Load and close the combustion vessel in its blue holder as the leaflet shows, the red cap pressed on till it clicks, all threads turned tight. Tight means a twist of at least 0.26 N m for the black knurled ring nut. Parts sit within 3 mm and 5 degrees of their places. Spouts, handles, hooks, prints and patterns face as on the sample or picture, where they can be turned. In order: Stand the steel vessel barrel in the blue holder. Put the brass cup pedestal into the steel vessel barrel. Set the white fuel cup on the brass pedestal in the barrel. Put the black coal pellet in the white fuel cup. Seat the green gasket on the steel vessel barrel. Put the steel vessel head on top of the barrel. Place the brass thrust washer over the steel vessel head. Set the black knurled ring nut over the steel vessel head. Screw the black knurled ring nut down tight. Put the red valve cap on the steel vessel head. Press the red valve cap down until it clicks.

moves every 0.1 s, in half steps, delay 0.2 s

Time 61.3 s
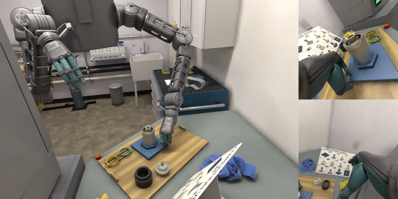C525 R439537379533595501543486411096t515488623i521606624m504606625r487607622e365565432 L509636412496600492536509593002t517467606i518442608m506457571r490459563e544527497

L494444500500486500500
L489436504500484500500
L479426501500480500500
L469420502500478500500
L451422504500476500500
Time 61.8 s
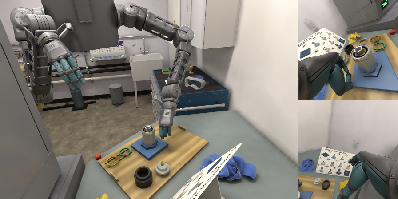C525 R439537379533595501543486411096t515488623i521606624m504606625r487607622e365565432 L509624412497600492528509596002t517467606i518442608m506457570r490459563e547524505

L438430504500476500500
L432456505500478500500
L438482504500482500500
L459506504500488500500
L479516501500492500500
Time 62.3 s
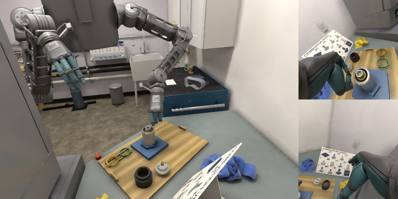C525 R439537379533595501543486411096t515488623i521606624m504606625r487607622e365565432 L496606413499600491508509599002t517467606i518442608m506457570r490459562e546526511

L494516500
hold
hold
hold
L500510500
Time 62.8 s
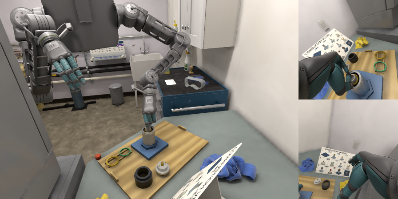C525 R439537379533595501543486411096t515488623i521606624m504606625r487607622e365565432 L491608413500600491501509600002t517467606i518442608m506457570r490459562e543531510

L500518500
L500522500
L500518500
L500512500
hold
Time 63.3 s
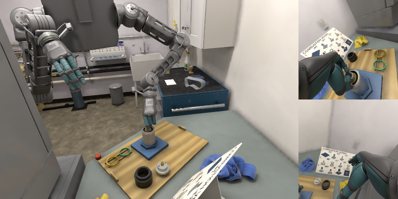C525 R439537379533595501543486411096t515488623i521606624m504606625r487607622e365565432 L491612413500600491502509600002t517467606i518442608m506457570r490459562e542533510

hold
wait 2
Lt501500500i500501500
Lt500502500i500498500
Lt500504502i500496500
Lt500504501
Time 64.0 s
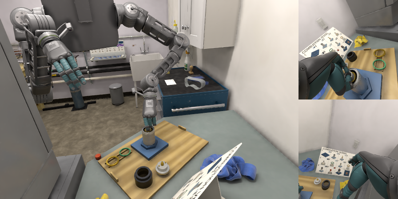C525 R439537379533595501543486411096t515488623i521606624m504606625r487607622e365565432 L491613413500600491502509600002t517467606i518442608m506457570r490459562e542533510

Lt500501500i500496500m500500501r500500501
Li499498500
hold
Lm500500502r500501502
Lm500500502
Lm500500502r500501502
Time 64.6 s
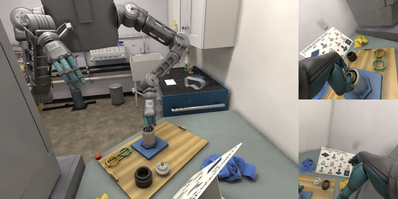C525 R439537379533595501543486411096t515488623i521606624m504606625r487607622e365565432 L491613413500600491502509600008t518470606i518437608m506457572r490459564e542533510

Lm500500502
L499492498
L497478497
L483474489504498501500t500498499i500502499
L461484478508496499500m500499499r500499499
L434508463511496501500m500499500r500499500e470536436
L417534457513496500500t500499500m500499499r500500499e450550422
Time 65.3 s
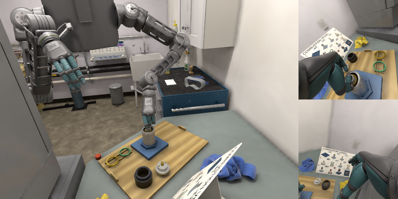C525 R439537379533595501543486411096t515488623i521606624m504606625r487607622e365565432 L490610413500600492501508600007t518469606i518437608m506457574r490460566e542533509

L414552453515494501500m500500499r500500498e435556417
L414564453515494501500i500501500m500500498e424556420
L426570458515494499500t500501500i500500501m500500502r500500502
L441568465513494500500t500500501m500500502
L461560478510496499500
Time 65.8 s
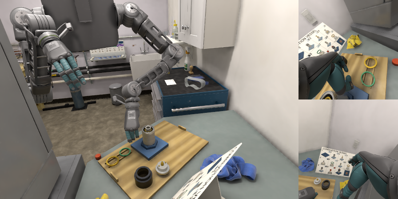C525 R439537379533595501543486411096t515488623i521606624m504606625r487607622e365565432 L469620402499600505496495600005t518467606i518438607m506456572r490459563e529545491

L479548488506498500500i500501500m500500501
L492530496
L500514500
L500502500500500500500
L500500500
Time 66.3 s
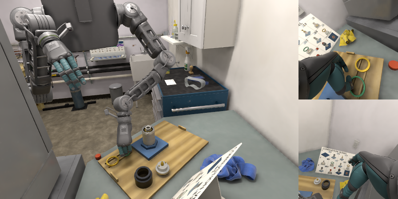C525 R439537379533595501543486411096t515488623i521606624m504606625r487607622e365565432 L462632398499599512493488599005t518467607i518438608m506457574r490460566e517551482

hold
L500502500
L500512500
L500522500
L500532500
L500536500
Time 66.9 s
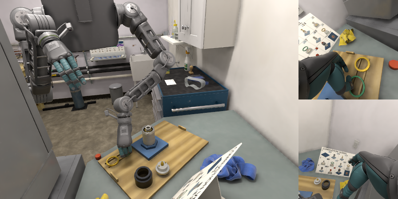C525 R439537379533595501543486411096t515488623i521606624m504606625r487607622e365565432 L462634397499599512493488599005t518467607i518439608m506457574r490460566e516552482

L500532500
L498524501e492504494
hold
hold
L502502499
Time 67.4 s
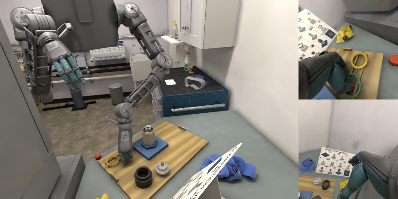C525 R439537379533595501543486411096t515488623i521606624m504606625r487607622e365565432 L461641398499599512494488599005t517468606i518439608m506457574r490460566e513554481

Lt500496500i501506500
hold
Lt500496500
Li500506499
Lt500498500i500505499
Lt500503500i500505499
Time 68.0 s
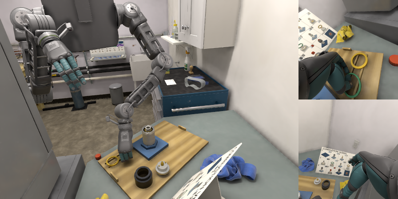C525 R439537379533595501543486411096t515488623i521606624m504606625r487607622e365565432 L462641398499599512493488599000t517464606i519444608m506457574r490460566e513554481

Li501505499
Lt501499499i501503498r500500499
Lt501490496i502509494m500500498r500500497
Lt502483491i503513489m500500497
Lt502485492i503513490r500500497
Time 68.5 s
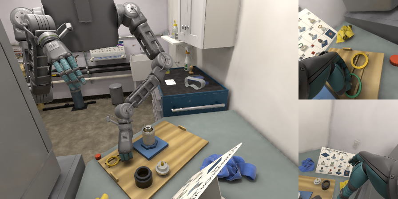C525 R439537379533595501543486411096t515488623i521606624m504606625r487607622e365565432 L462641397499599512493488599000t518465605i520449608m506457574r490460566e513554481

Lt502484491i503515489m500500497r500500497
Lt502483490i504516488m500500497
Li504517488m500500497r500500497
Lm500500497r500500497
Lm500500497
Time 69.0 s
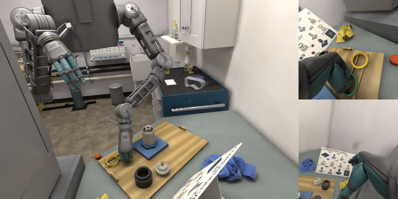C525 R439537379533595501543486411096t515488623i521606624m504606625r487607622e365565432 L462641397499599512493488599000t518461605i519449607m506456569r490459561e513554481

L499490503t502483489m500500497r500499497
L499480503i504517487m500500497
L499466503502500499500m500500497
L504454499504500499500t501486492i503514490r500499498
L508442499506502500500t501491495i502511493m500499498
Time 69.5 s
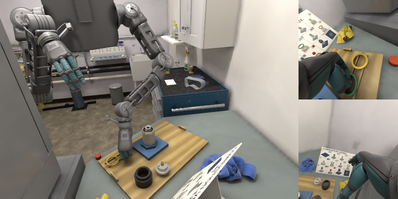C525 R439537379533595501543486411096t515488623i521606624m504606625r487607622e365565432 L462639398499599512493488599000t518461605i519450607m507456565r490459557e514553481

L516434503508504499500t501492496i502509494r500499499
L526426508509504501500r500499499e544464498
L537418510511504501500r500499500
L555420517511506501500t501491495i502510493
L567426521513506500500t501489494i502512492
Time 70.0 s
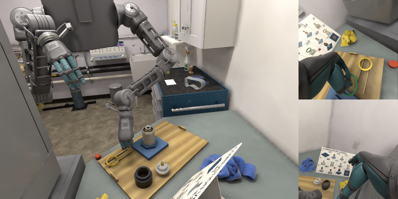C525 R439537379533595501543486411096t515488623i521606624m504606625r487607622e365565432 L465623399499598518495482598000t518461606i519449608m507455563r490457555e521548481

L579440526513506500500t502487493i503513491
L583454526513504500500t502485491i503515489
L574482525511504501500t502484490i503516487
L560506520509504501500t502488493i503513491m500499500
L536522511t501492496i502509494m500499499
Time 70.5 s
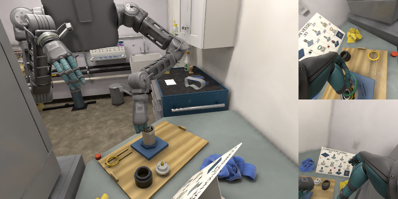C525 R439537379533594501543486411096t515488623i521606624m504606625r487607622e365565432 L483607405500596527500473596000t518461605i519450608m507455563r490457556e535537487

L516526505e503498501
L503520503502500499500t501491495i502510493
L500508500t501492496i502509494m500500501
hold
hold
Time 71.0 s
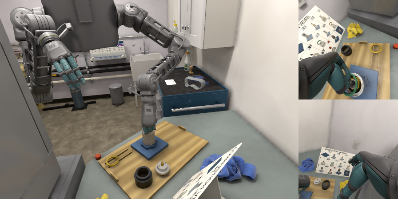C525 R439537379533595501543486411096t515488623i521606624m504606625r487607622e365565432 L490611408500595531501469595000t518461606i519450608m507454562r490457556e538534490

hold
L494506502500500494500
L489510506501500489500
L487512506501500489500
L495512504499500492500
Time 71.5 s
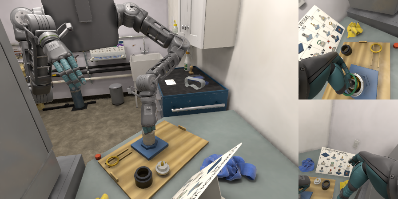C525 R439537379533595501543486411096t515488623i521606624m504606625r487607622e365565432 L490612408503595531501469595000t518461606i519450608m507455563r490457556e538534490

L498508501
hold
hold
hold
Lt501493497i502508495
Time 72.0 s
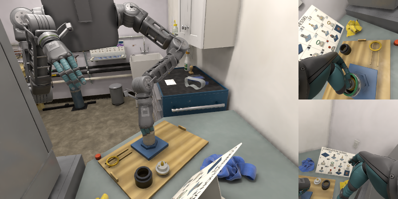C525 R439537379533595501543486411096t515488623i521606624m504606625r487607622e365565432 L488614409507595531499469595000t518461606i519450608m507455563r490457556e536536488

Lt500495498i501506496
Lt500497499i501505497
Lt500498499i501504497m500501501r500501501
Lm500501503r500501502
Lm500501504r500501503
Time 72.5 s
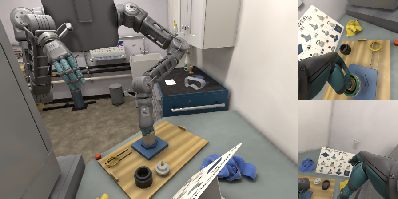C525 R439537379533595501543486411096t515488623i521606624m504606625r487607622e365565432 L488614409507595531499469595000t517461606i519449609m507455563r490457556e536536488

Lr500501503
Lm500500502
Lt500498500i500503498m500500502r500501502
L502500499r500500502
L506500500t500499500m500501503r500500502
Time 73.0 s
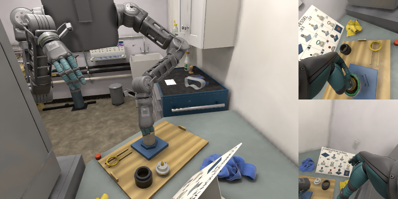C525 R439537379533595501543486411096t515488623i521606624m504606625r487607622e365565432 L488614408507595531499469595000t517462606i519449608m507456567r490458559e536536488

Lr500500502
Lm500500502r500501502
Lm500500502
hold
Lr500500501
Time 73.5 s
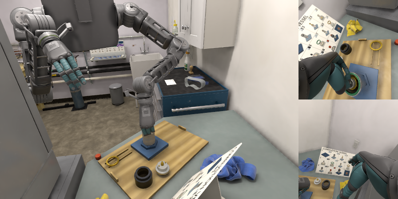C525 R439537379533595501543486411096t515488623i521606624m504606625r487607622e365565432 L489614408507595531499469595000t517462606i519449609m507457570r490459562e536536489

Li500502498
L502500499t500501500i500499499m499500501r500500501
L504500499t500503500i499494499m499500502r500500502
L504498501t500505500i499491499r500500503
L503496501i499491500m500500502
L500490500i499495500
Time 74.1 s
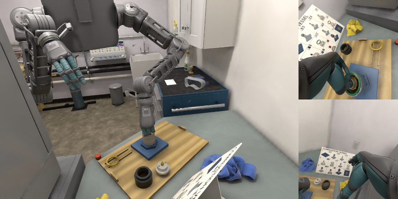C525 R439537379533595501543486411096t515488623i521606624m504606625r487607622e365565432 L490614408507595531499469595000t517464606i519446608m506457572r490460564e536536489

L500484500496500501500
L501478502487500505500
L502476506479500505500
L502474506475500507500
L501476504477500506500
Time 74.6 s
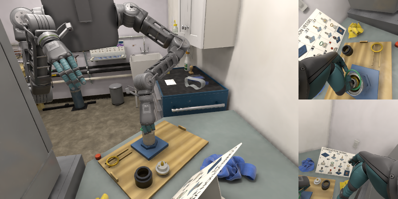C525 R439537379533595501543486411096t515488623i521606624m504606625r487607622e365565432 L490611408506596527499473596004t517467606i518439608m506457574r490459566e538535491

L501486502
hold
L497500499498500501500
hold
hold
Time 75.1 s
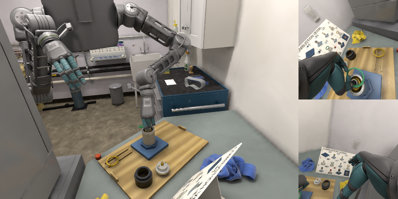C525 R439537379533595501543486411096t515488623i521606624m504606625r487607622e365565432 L490606409503599513500487599004t517467606i518439608m506457574r490459566e541533498

hold
hold
hold
hold
hold
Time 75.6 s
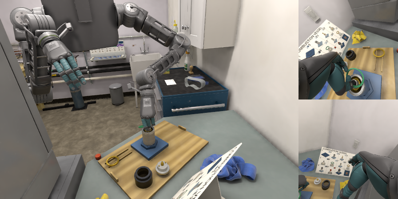C525 R439537379533595501543486411096t515488623i521606624m504606625r487607622e365565432 L490607409503599512500488599004t517467606i518439608m506457574r490459566e541533498

hold
hold
hold
hold
hold
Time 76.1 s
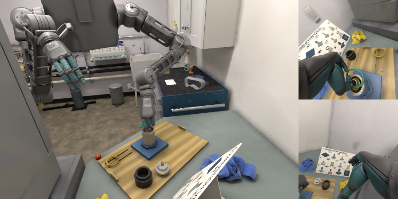C525 R439537379533595501543486411096t515488623i521606624m504606625r487607622e365565432 L490607409503599512500488599004t517467606i518439608m506457574r490459566e541533498

L504502501504500501500
L507506502508500499500
L509508501513500500500
L508510504515500499500
L510512503515500499500
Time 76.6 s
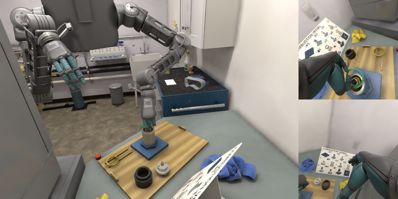C525 R439537379533595501543486411096t515488623i521606624m504606625r487607622e365565432 L491607409503599516500484599004t517467606i518439608m506457574r490459566e541533498

L509512501515500499500
L506514500511500501500
L502514499506500500500
L502516499
L502514499
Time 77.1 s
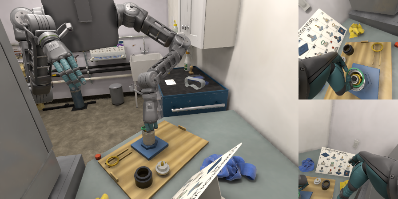C525 R439537379533595501543486411096t515488623i521606624m504606625r487607622e365565432 L492610410503596527500473596004t517467606i518439608m506457574r490459566e540533494

L501512497
L499508498
hold
hold
hold
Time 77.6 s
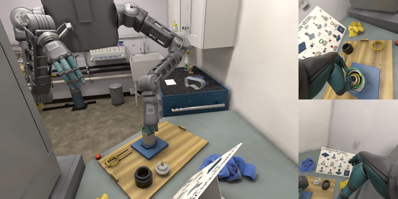C525 R439537379533595501543486411096t515488623i521606624m504606625r487607622e365565432 L493613409503596527500473596004t517467606i518439608m506457574r490459566e539534493

L504500505
L507500508
hold
hold
hold
hold
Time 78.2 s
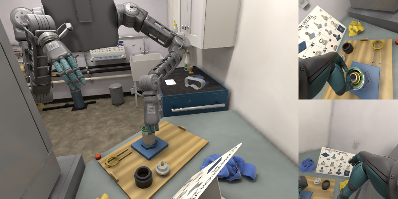C525 R439537379533595501543486411096t515488623i521606624m504606625r487607622e365565432 L493613411503596527500473596004t517467606i518439608m506457574r490459566e539534494

L501500497
L500500494
L501502491
L499502492
L500502494
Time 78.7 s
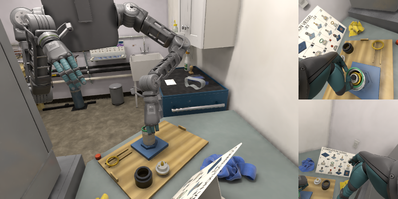C525 R439537379533595501543486411096t515488623i521606624m504606625r487607622e365565432 L493613410503596527500473596004t517467606i518439608m506457574r490459566e539534494

L500502494
hold
hold
hold
L500492500503500501500
